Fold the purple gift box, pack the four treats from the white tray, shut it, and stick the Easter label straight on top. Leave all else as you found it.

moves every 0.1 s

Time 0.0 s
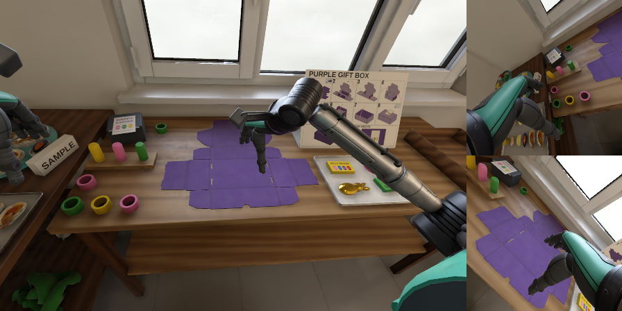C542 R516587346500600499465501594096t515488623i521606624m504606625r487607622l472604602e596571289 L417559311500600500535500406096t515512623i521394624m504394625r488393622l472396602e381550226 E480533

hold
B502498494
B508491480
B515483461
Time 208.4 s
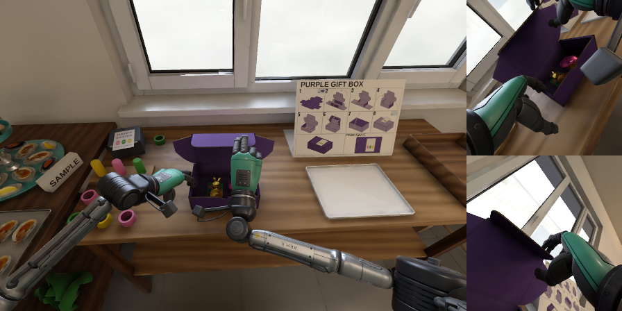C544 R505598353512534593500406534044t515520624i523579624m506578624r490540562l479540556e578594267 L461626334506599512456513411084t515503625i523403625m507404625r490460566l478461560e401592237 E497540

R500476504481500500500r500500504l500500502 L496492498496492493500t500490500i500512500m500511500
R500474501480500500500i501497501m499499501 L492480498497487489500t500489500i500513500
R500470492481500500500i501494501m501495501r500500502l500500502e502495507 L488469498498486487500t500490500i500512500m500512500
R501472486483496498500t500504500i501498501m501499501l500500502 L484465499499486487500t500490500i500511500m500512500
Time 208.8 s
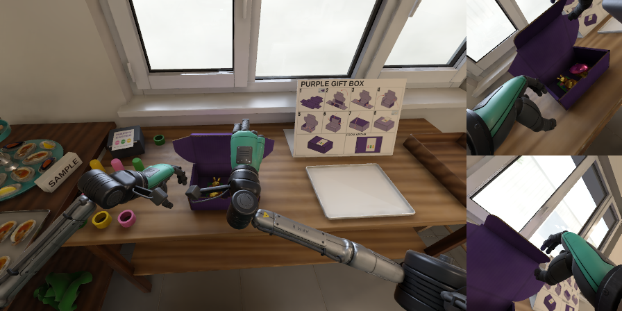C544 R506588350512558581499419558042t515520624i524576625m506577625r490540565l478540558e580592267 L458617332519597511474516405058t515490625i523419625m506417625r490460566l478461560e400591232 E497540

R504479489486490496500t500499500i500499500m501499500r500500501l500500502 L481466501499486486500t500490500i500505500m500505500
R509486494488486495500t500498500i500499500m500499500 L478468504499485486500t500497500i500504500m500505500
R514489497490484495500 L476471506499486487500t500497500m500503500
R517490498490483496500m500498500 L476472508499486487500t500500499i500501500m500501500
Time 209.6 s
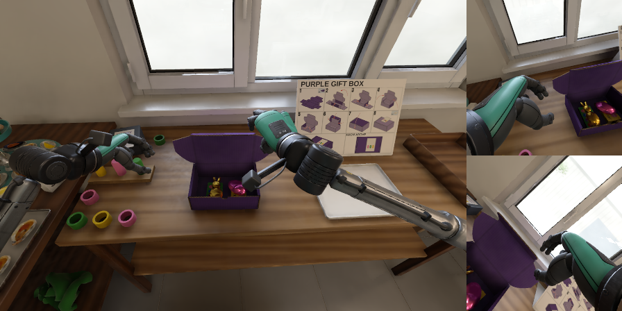C544 R517582348491579561462441571042t515518624i524575625m506576625r490540566l478539559e606574266 L442595342548584524520516403036t515478624i523427625m506427625r490459566l479461559e399592230 E497540

R520506507492500510500 L496491534500486486500t500502500
R519508506492507515500 L502498535500486487500
R519508506492509516500 L506502536500485487500i500499500
R519508506492510516500 L508505533500485487500
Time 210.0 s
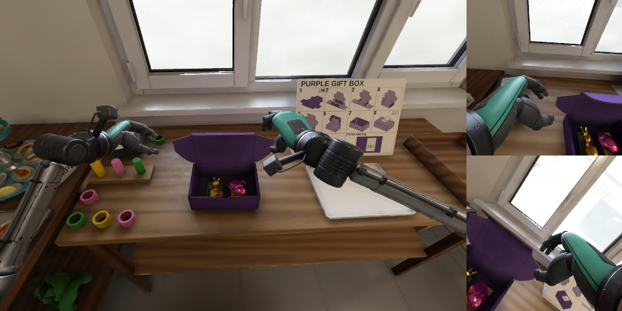C544 R524585350479582553480443580042t515518624i524575625m506576625r490540566l478539559e612570261 L443594356558574534542509410041t515481624i524425625m506425625r490460566l479461560e408595240 E497540

R519508506492510516500 L510507529500485487500l500500499
R518508506493510516500 L509508523500486488500
R518507506493509516500 L509508519500488489500
R518508506493509516500 L507506512500492492500
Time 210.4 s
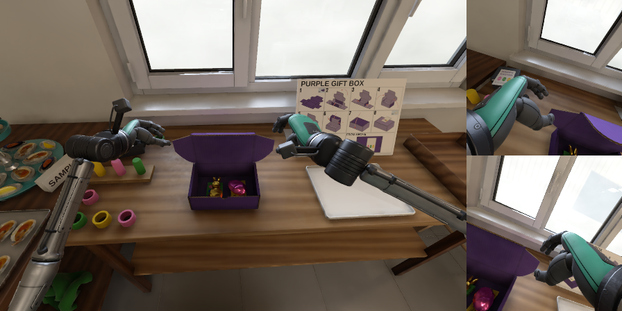C544 R531588353467582548504451587042t515518624i524575625m506576625r490540566l478539559e613570257 L447596366562564545558501418042t515482624i524425625m506425625r490460566l478461559e420599245 E497540

R518508507493509516500 L504502506
R517509509492510516500
R515509511492510516500
R511510513493509516500e496505500
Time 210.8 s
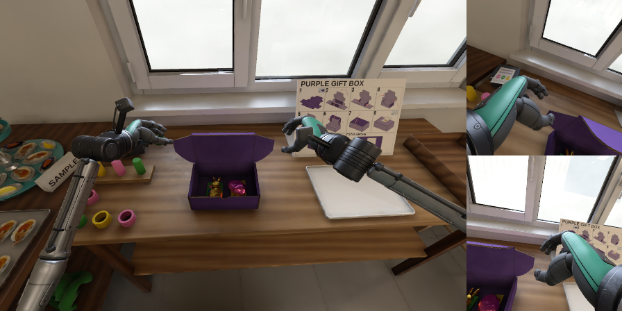C544 R537592357455578544526464590042t515518624i524575625m506576625r490540566l478539559e614572254 L447597367563563546559500419042t515482624i524425625m506425625r490460566l478461559e422600246 E497540

R508510515493509516500
R504509517493509516500
R499509517492509516500
R497507516493510516500
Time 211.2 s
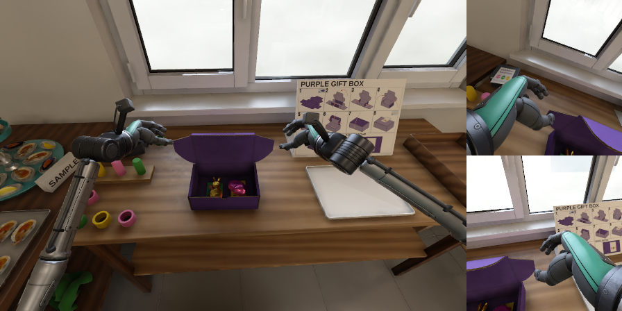C544 R537596363444571542543482588042t515518624i524575625m506576625r490540566l478539559e610576256 L447597367563563546559500419042t515482624i524425625m506425625r490460566l478461559e422600246 E497540

R495506514493510516500
R495506512493509514500
R496504510494507512500
R497502507496505508500
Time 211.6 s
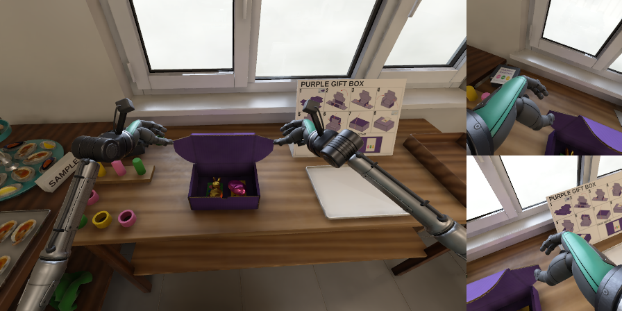C544 R536598368436564543555499583042t515518624i524575625m506576625r490540566l478539559e604581259 L447597367563563546559500419042t515482624i524425625m506425625r490460566l478461559e422600246 E497540

hold
hold
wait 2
L500500500500499500500
R500500499
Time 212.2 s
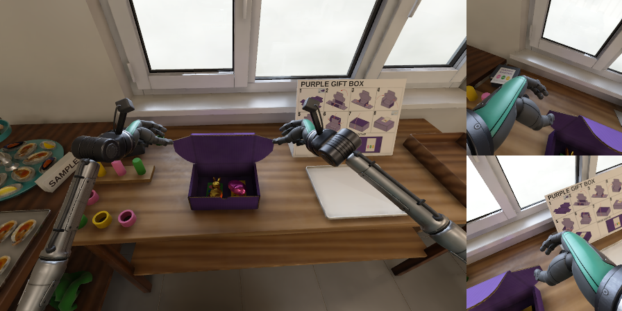C544 R535598369436563543556501583042t515518624i524575625m506576625r490540566l478539559e603582259 L447597367562563546559500420042t515482624i524425625m506425625r490460566l478461559e422600246 E497540

R500500498
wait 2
R500499500
hold
R499500500t500502500i500498500m500498500 L501501500t500497500i500502500m500502500
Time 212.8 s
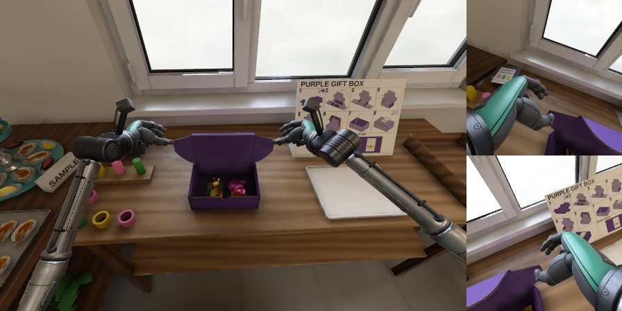C544 R535598368436563543556500583042t515518624i524575625m506576625r490540566l478539559e603582259 L447597367562563546560500420042t515482624i524425625m506425625r490460566l478461559e422600246 E497540

R494504502t500503500i500499500m500499500 L506505501i500501500m500501500
R488509503501499500500t501508499i500496500m500497500r500500498l501500499 L513509502t500492499i499504500m500503500r500500498l501500499
R484512504t500501500i500499500m500500501r499500500l501500500 L516512503501500500500t500499500i499500500m500500501r500500499l501500500
R484513503t500505499i500497499m500497499r500500499e488507504 L516512502t500495500i500503500m500503500r500500499l500500499
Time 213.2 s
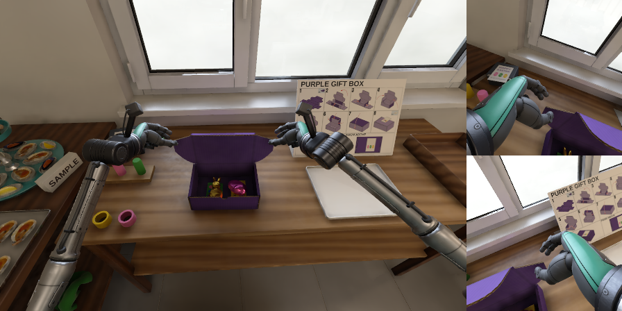C544 R531601369435563543555500583034t516524624i524572625m506573625r490540565l479539559e600585260 L451600368562563546560500420034t515476624i523428625m506427625r490460565l479461559e425601246 E497540

R485510499500502500500t499499500i500498500m500498500r500500501e489508502 L515510499501499500500t500501500m500501500r500500501l500500501
R487508495500503500500t500503501i500496501m500495500 L514507495500497500500t500497500i501507500m500505500
R492505495t500502501i500492501 L509504495t500497500i500504500m500505500
Ri500495500m500495500 Li500504500
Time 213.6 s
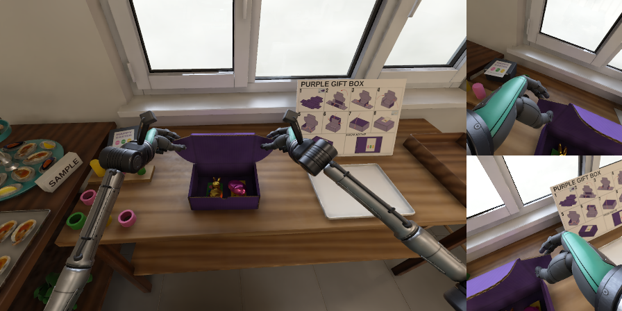C544 R526604368436563545557500582029t515525625i524568626m506569625r490540566l479539559e596588260 L457603367561563548562500421028t515474624i524433625m506431625r490460566l479461560e429603244 E497540

Rt500505500i500495500m500495500 L500500500t500497500i500504500m500505500
Rt500505500i500495500m500495500 Lt500497500i500504500m500505500
Rt500505500i500495500m500495500 Li500504500m500505500
Rt500505500i500493500m500495500 Lt500497500i500505500m500505500
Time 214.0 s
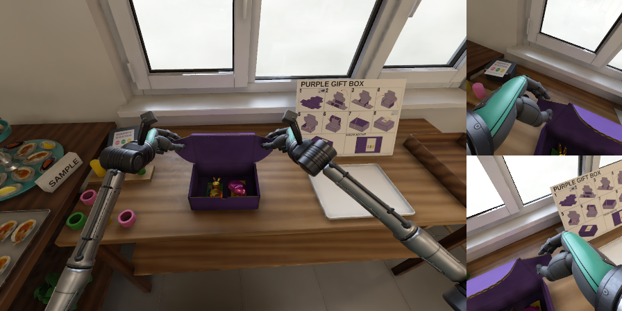C544 R526604368436563545557500582017t515530625i524561626m506564625r490540566l479539559e596588260 L457604367561563548562500421019t515471624i524437625m506436625r490460566l479461560e429603244 E497540

Rt500505500i500494500m500495500 Lt500497500m500505500
Rt500505500i500494500m500495500 Lt500497500i500505500m500505500
Rt500505500i500493500m500494500 Lt499497500i500505500m500505500
Rt499505500m500497500 Lt499497500i500505500m500506500
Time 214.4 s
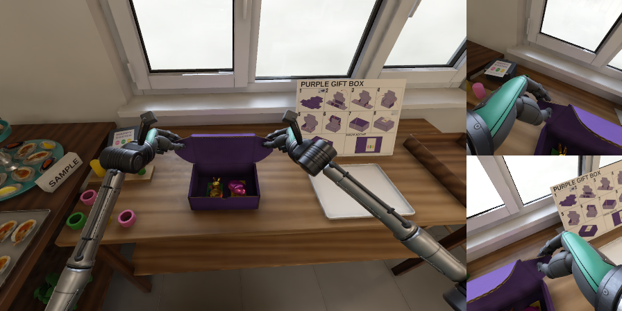C544 R526604368436563545557500582006t515535625i524555626m506559626r490540566l479539559e596588260 L457604367561563548562500421011t515468624i524442625m506441626r490460566l479461560e429603244 E497540

Rt500505498i499497498m500497498 Lt500496500i500505500m500500499
Rt501511496i498495497m500495497r500500498l500500498 Lt500496500i500505500m500499499
Rt502517493i498494496m499493496r500500497 Lt500496500i500504500
Rm499492496l500500497 Lt500496499i499502499m499506499r500500499l500500499
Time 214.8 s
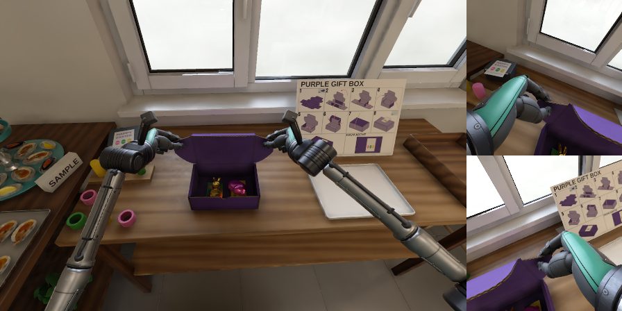C544 R526604368436563545557500582001t515538624i523551625m506558625r490540564l479540558e596588260 L457604367561563548562500421004t515464624i524448626m507441625r490460566l479461560e429603244 E497540

Rt502516494i499495498m499491496r500500497 Lt501491496i498504497m499509497r500500497l500500497
Rr500500497l501501498 Lt502485494i498506497m499511496
Rl501501498 Li499505498r500500497l501500497
Rr500500497l500501498 Lt502485495r500500497l501499498
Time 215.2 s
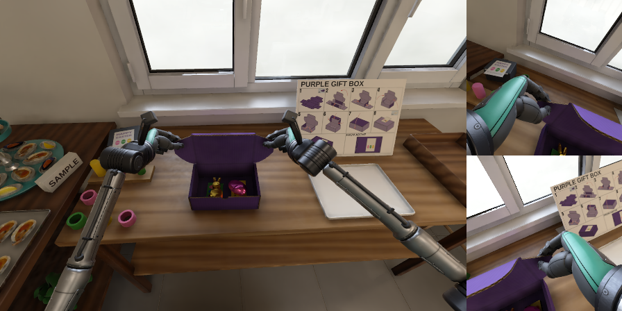C544 R526604368436563545557500582000t515539624i523551625m506557625r490540561l479540555e595588260 L457604367561563548562500421000t515463623i523450624m506445625r490460563l479461557e429603244 E497540

Ll501499498
Rr500501497l500500498 Lm500509496r500500497l500500498
Lr500500497l500500498
R499500496501502500500t503521491i498492497m499489494l500501498 L501500496501498500500t503479491i498508496m499512494l500500498e499501496
R497500489501505500500t503523490i498491496m499488494r499501498 L503500489501495500500t503478491m498513494r500499497l500499498e497503489
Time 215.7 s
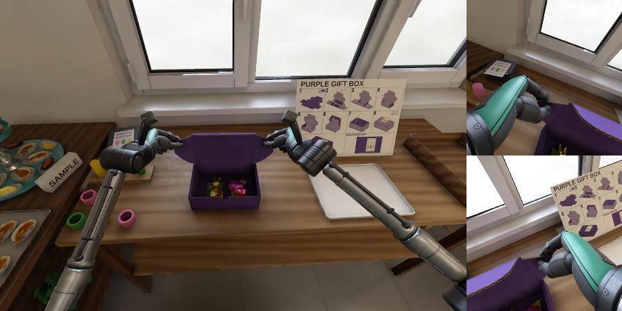C544 R526604368437563545558499582000t515539624i523551625m506557625r490541558l479541552e595588260 L457604366561563549562501422000t515462623i523450624m507445625r490460559l479460553e429603244 E497540

R493501482501508500500 L507501483501492500500i497509496l500499498e499504484
R489502479502510500500r500501499l500500499 L511501480501491499500t503478491e503505482
R484503480502511501500 L517502481502490499500e508505483
R478503482501511501500t504520491i497490496m501488494r500502499 L522503483501489499500t504480491m501513493r499499499l500499499e513506487
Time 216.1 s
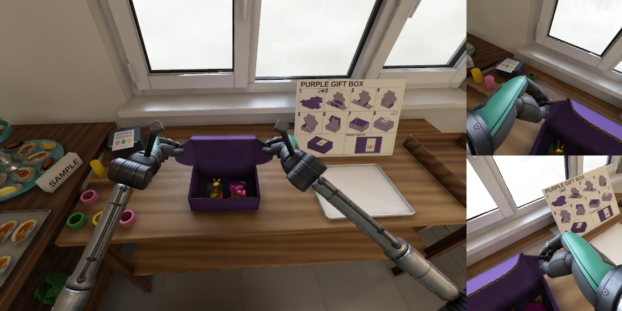C544 R524605361444562555568497573000t515541623i525553625m505555624r490542556l478542551e591594255 L459604360554562557572503430000t514460623i522449625m504447625r490459557l478459552e430605237 E497540

R474503486500511501500i496487495 L526502488501489499500t503480491i498512495m501511494e515504495
R472503491500510501500t502520491i495485494m500493497 L527502493500490499500t501479491m501508496e514503502
R474502495500508501500t500521491i496486494m499495498 L525502497500492499500i498512495m499506497r500498499e512501506
R476503497500504501500t499522490i496484493m499493497 L523502498500495499500e509500506
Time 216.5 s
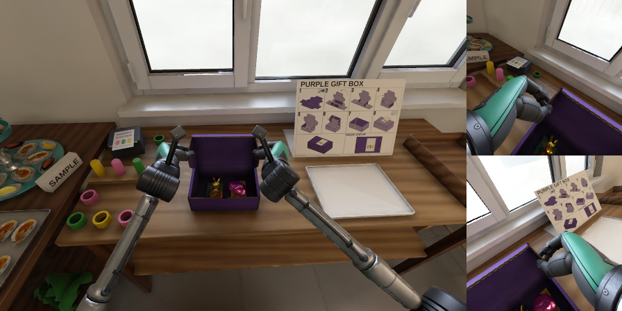C544 R517604358453561565580497560000t519540623i524558627m506553623r490543556l478541551e580599255 L466604357543561566582503443000t519462624i523445626m507448624r490458556l478458551e435606236 E497540

R479507493502501501500 L520506495502499499500t499478490i498516494m499510495e500500499
R483513486505498501500 L517512488505502499500e491501487
R485520479508496501500 L514519481509504499500e489502473
R487528476510494501500 L515525477511505498500e493503465
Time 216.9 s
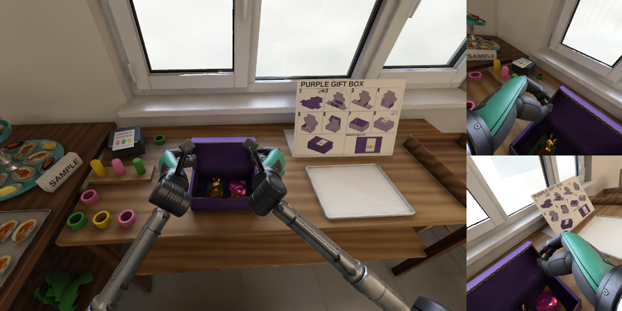C544 R516607354458555572583492555002t521542623i525563628m506556625r490543556l478541551e578601251 L468607352539555574586508449002t522460623i526441627m509446625r490457556l478458551e433606231 E497540

R488534477511494501500 L514531478512505499500e497502463
R490539480512494501500 L513536481512505499500
R492538485510494501500 L510535487510506500500
R495533490507493501500 L506531492507507500500
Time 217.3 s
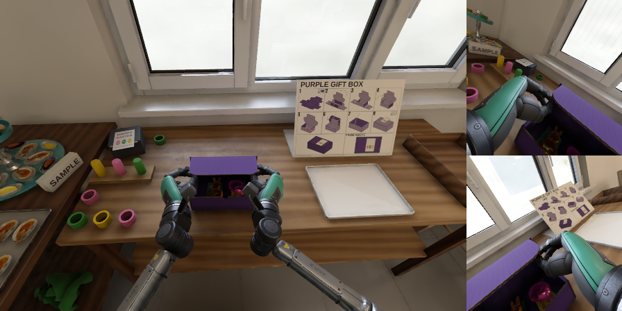C544 R516617346457541580582482554002t521543622i526564628m506556625r490543556l478541551e581603241 L468617345539541583585518451003t520461623i528440628m509446625r490457556l478458551e434607217 E497540

R496523495504494500500 L504521496504507500500
R495515499
L507506501499504500500
R494506501
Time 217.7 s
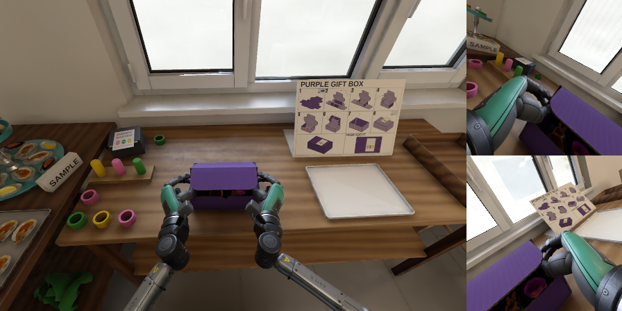C544 R516622344455536582581479554002t520543623i526564628m506556625r490543556l478541551e582603239 L467622343541537584584521450003t519462624i528441628m509446626r490457556l478458551e434607214 E497540

hold
hold
R498499503495495500500 L502497503496505501500
R502494505493495499500t499514494i496482495m499492496e513493506 L499492505494506501500t500483493i494514495m497510495
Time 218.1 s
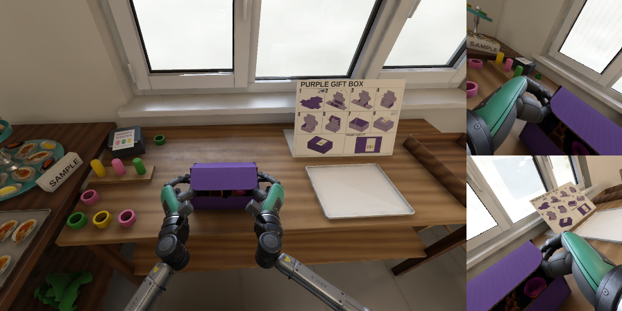C544 R517621344454537581581480555002t520543623i526563628m506556625r490543556l478541551e583602239 L467621343541537583584520449003t518462624i528441627m509446625r490457556l478458551e433607214 E497540

R502495504t500505498i499494499m500497499 L499493504t500494498i498504499m499503499
Rt500500499i500503500m500501500 L500497502t500499500i501498500m501498500
R499501500498497500500t500500499i500504500m500503501 Lt500500499i502497501m501497501
Rt500500499i500504500m500504501 Lt500500499i501497500m501496500
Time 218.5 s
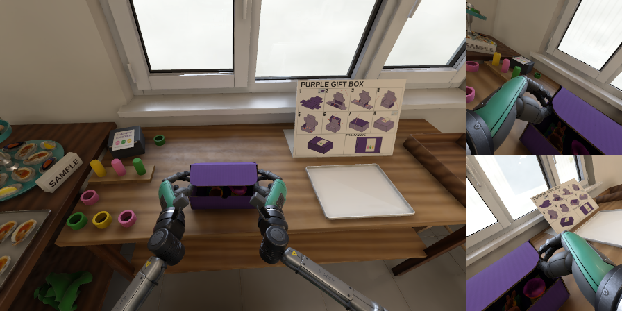C544 R517620345452541578579482558005t521540623i526565628m506556625r490543556l478541551e586601240 L467620344544541580582518446007t519464624i528440628m509446625r490457556l478458551e430606215 E497540

Rt499499500i500503500m500504500 Lt500501499i500497499m501496500
Rt499494501i499505499m500505500r500499501l500499501 Lt499505500i499493499m500492500r500501501l500501501
R500500500500500500500t496491502i498501498m500504500r500499502 Lt497508500i499492498m499493500r500501502
Rt496493501i498498498r500498506l501498505 Lt497506501i496497498m498495500r500502506l501502505
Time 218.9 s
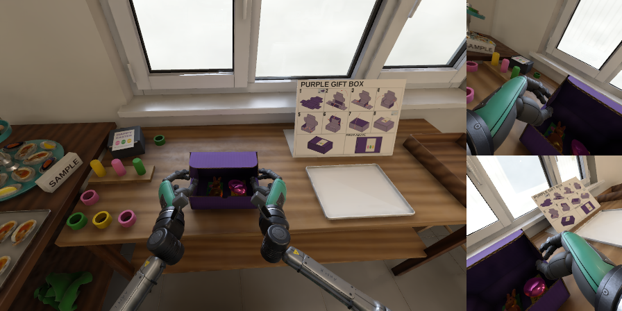C544 R517620345451541577578482559015t520536623i525569627m506561625r490542557l478541552e586601240 L467620344545541579581518445018t518469624i528433627m509439625r490458557l478459551e429606215 E497540

Rt496496501i498494498r500499504l501499504 Lt497501501i496502499m498498500r500501504l501501503
R500499499t498496500i499496499m500504500r500498507l501498504 L500499499t499502501i497500500m498496500r500502507l501502506
R500493494t498494500i499499499m500505500r500499505l500500504 L499493494499500500500t499502500m499496500r500501505
R502486489499500500500t499495500 L498486489498500500500r500501505l500501504
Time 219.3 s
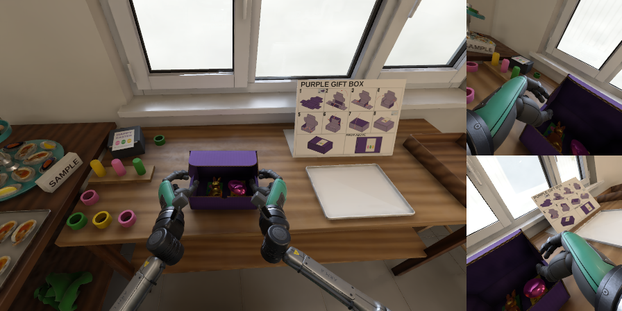C544 R517619344451541577579482559021t516529624i524566625m506565625r490540564l479539557e586600239 L467619343545541579581518445024t515472625i524433626m506434625r490460564l479461557e429606215 E497540

R504482486r500500502l500501503 L495482486r500500502
R509482486499500500500t500497500i500502499m500503500 L491482486499500500500t500502500i500499500m500498500
R523483489t500492500i500508500m500508500l501500501 L477483488t500508500i500493500m500492500e476492490
R537484494499498499500t500497500i500504500m500503500 L465482492499501501500t500503500i500498500m500497500e464487493
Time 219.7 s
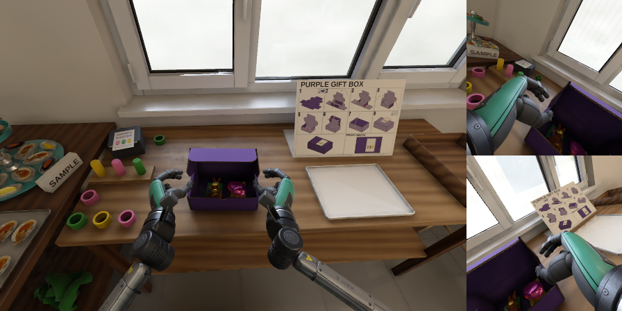C544 R522612339451543576579483559030t515524624i523569625m506570625r490540566l478540560e592598236 L462612338545543579581517444030t515475624i524430626m507431625r490460566l478461559e423604211 E497540

R538488503494491495500t500493500i500507501m500506500 L472471496496505507500t500507500i500494500m500494500e452481507
R532491512488484491500t500490500i500510500m500509500 L491459499493511514500t500508500i500493500m500493500e449477525
R526495520484480489500t500485500i500515500m500515500 L513455504490514518500e459480544
R524499524483479489500t500482500i500517500m500517500 L528461508489515519500
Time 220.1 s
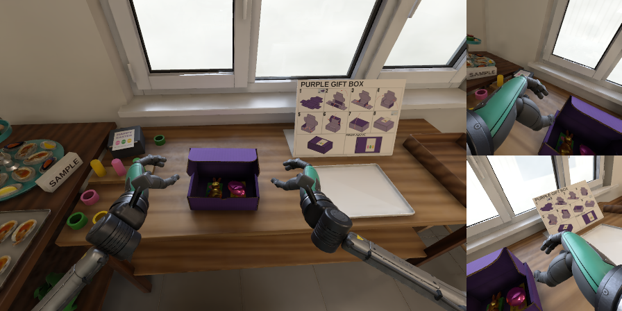C544 R535609342444557560564485575052t515513624i523581625m506580625r490540566l479539560e611582240 L457598337546556569571524433047t515484624i524422626m507422625r490460566l478461559e405596219 E497540

R519504528483479489500t500482500i500517500m500518500 L539468511489516520500
R515508531484479489500i500512500 L545475513490516520500
R509511532484479489500 L549480514490515519500
R505512532484479489500 L550481515490515519500e531492567
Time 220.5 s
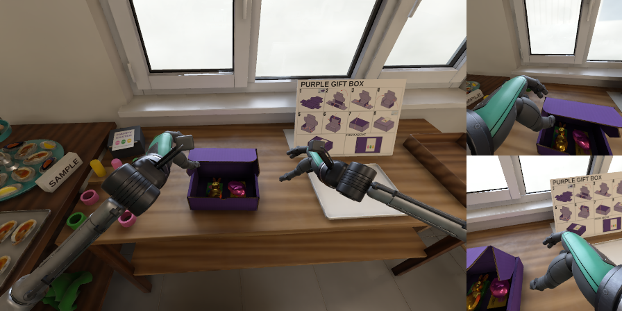C544 R541613353442576527537495593087t515496624i524598625m506598625r490540566l479539560e617567253 L474588341540577549548529417050t515486624i524421626m507421625r490460566l478461559e408594244 E497540

R500514531486478490500 L550483515490516519500e534485565
R498516529489477493500 L549486515490516519500e537480559
R494519525496475498500 L547491513490515518500e539479550
R491520521503474503500 L543495511490514518500e537477542
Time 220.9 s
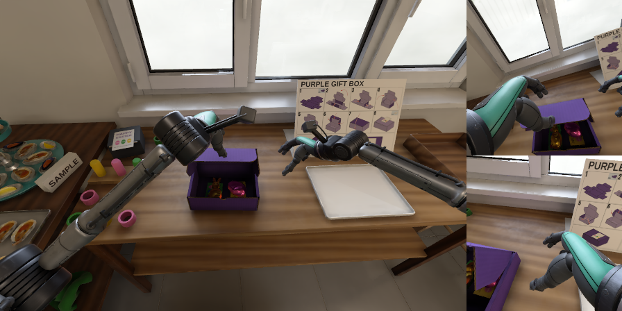C544 R540620363445584497506507600088t515495624i524598625m506598625r490540566l479539560e610565268 L494583346526592529521524405050t515486624i524421626m507421625r490460566l478461559e423587268 E497540

R487523515507474507500 L538501509492512516500
R482524510508474508500 L532503508493510513500
R477524505507474508500 L520504505496507507500
R474520503508474508500
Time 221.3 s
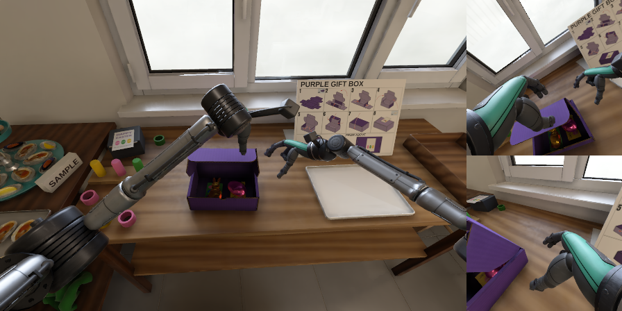C544 R533629368440579484470497595088t515495624i524598625m506598625r490540566l479539560e597574275 L506584349511598517503516401050t515486624i524421626m507421625r490460566l478461559e434580279 E497540

R474516500507478507500 L500500500500500500500
R475512498506483505500
R479510498503490502500
R482508498
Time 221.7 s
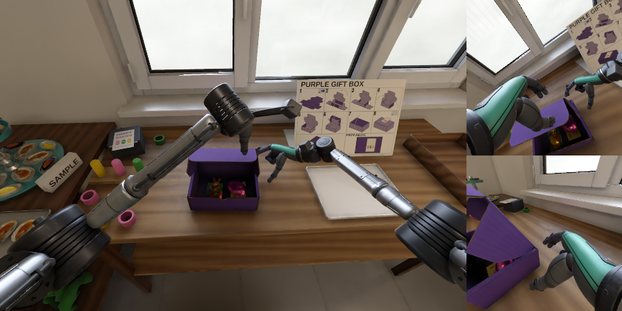C544 R523634367439575474448487584088t515495624i524598625m506598625r490540566l479539560e582578282 L506584349511598517503516401050t515486624i524421626m507421625r490460566l478461559e435580279 E497540

R489505498
hold
hold
hold
hold
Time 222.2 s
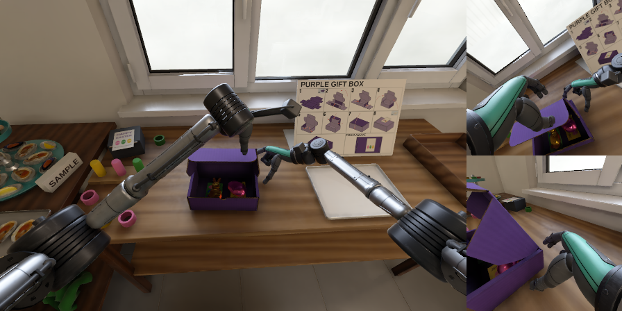C544 R520635367440575474447487584088t515495624i524598625m506598625r490540566l479539560e581579282 L506584349511598517503516401050t515486624i524421626m507421625r490460566l478461559e435580279 E497540

R496500494500501500500 L501505505497501500500
R493500487 L503510510494501500500
R491500483500501500500 L503514510493501500500
R492499485 L502516506495501500500
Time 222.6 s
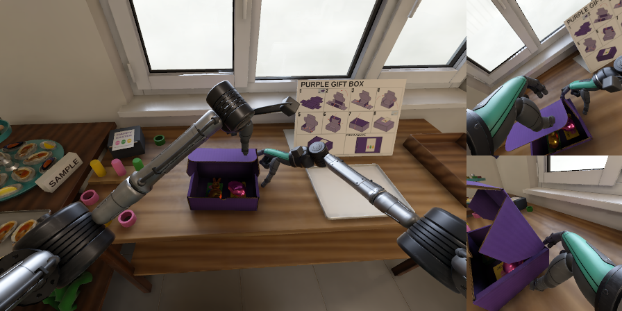C544 R518636363440576475448487585088t515495624i524598625m506598625r490540566l479539560e585581279 L507588352512599510502510400050t515486624i524421626m507421625r490460566l478461559e437579280 E497540

R494499490500501500500 L500517499503501500500
L500517493510500500500
L500517492510500500500
L500516496
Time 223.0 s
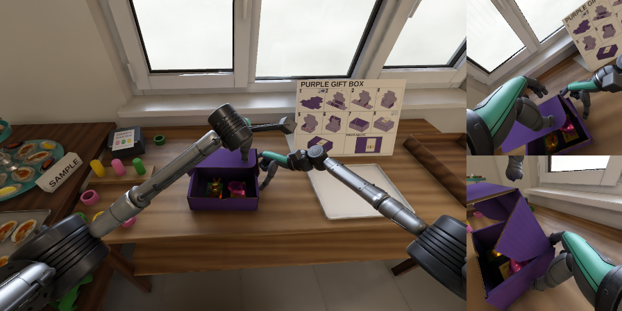C544 R517636360439576475449487585088t515495624i523598625m506598625r490540566l479539560e587581277 L507595351511598518501518402049t515485624i524421626m507421625r490460566l478461559e434584276 E497540

L500516499
L500516501
L500515502497500500500
L500515504493500500500
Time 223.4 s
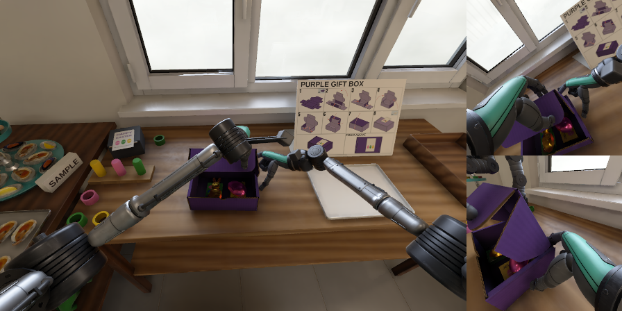C544 R517635360439576475449487585088t515495624i523598625m506598625r490540566l479539560e587581277 L507601351511598517501517401050t515485624i524421626m507421625r490460566l478461559e433585274 E497540

L500514506490500500500e505495506
L500514506489500500500
L500513506489500500500
L499515506488500500500
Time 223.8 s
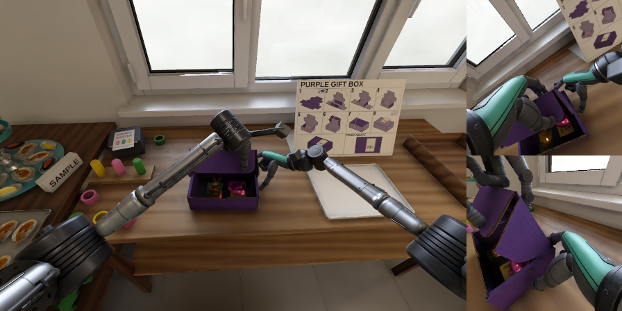C544 R517635361439576475449487585088t515495624i523599625m506598625r490540566l479539560e587581277 L507604353511599504501504400052t515487624i524420626m507420625r490460563l478461559e437583277 E497540

L499518507486500500500
Ri501498501 L499520507487500499500
L499524501496500499500t500495500
Ri501498501 L499519495507500498500t500492500r500500505
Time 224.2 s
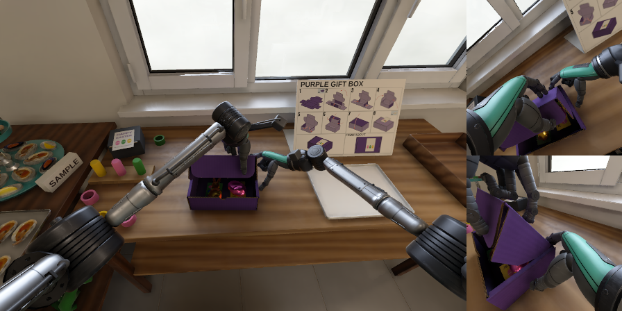C544 R516635360439575475449487585088t515495624i524599626m506598625r490540566l479539560e587581277 L507610353511599490501490401056t515492624i524420626m507421625r490460565l478461559e440581278 E497540

L499514489513500499500t500491500r500499503
Ri500499500 L499513487515500499500t500492500r500500502
L500514488515500500500t500493500i500503500m500503500r499500500
L500515488514500500500t500490499i500505499m499506499r500500497l501499498
